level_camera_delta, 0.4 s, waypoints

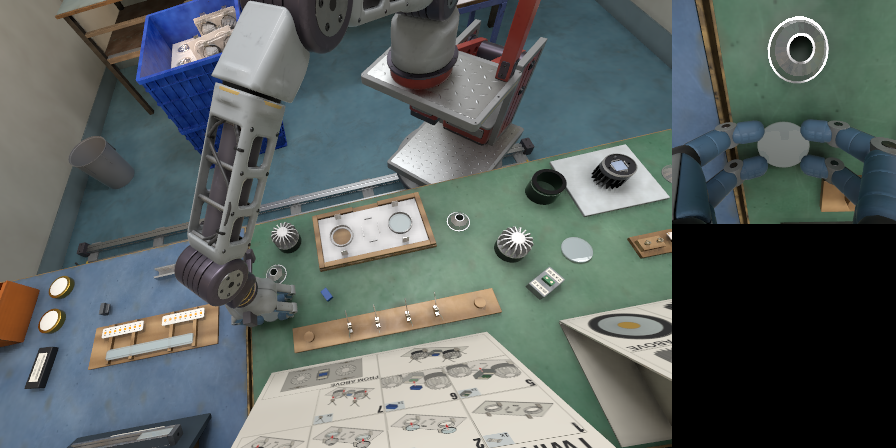R -252 650 153, 0 100 0, 99 0 16, 30, tips 18 -24 130, 18 22 130, -18 23 130, -18 -23 130. Base. Camera 655, -15 87 47, 99 17 0

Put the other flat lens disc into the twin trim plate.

R544462547501500500485t500501499i500497499m500496498r500505498 B500500500
